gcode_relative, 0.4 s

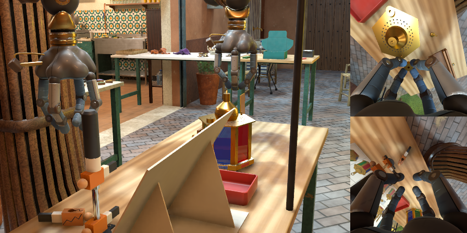R 416 -428 238, 0 0 -100, -25 97 0, 40, tips 0 -30 179, 29 0 179, 0 29 179, -30 0 179. L 637 140 252, -1 1 -100, -97 -23 1, 19, tips 0 19 178, 19 -1 179, 0 -19 178, -19 -1 179. Base. Camera 1033 -1124 474, -43 87 -24, 90 44 -2

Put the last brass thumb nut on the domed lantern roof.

T1 G91 G1 X0.0 Y0.1 Z0.1
T2 G91 G1 X22.4 Y-7.5 Z-44.6 A-0.1 B0.1 C12.6 S3.5
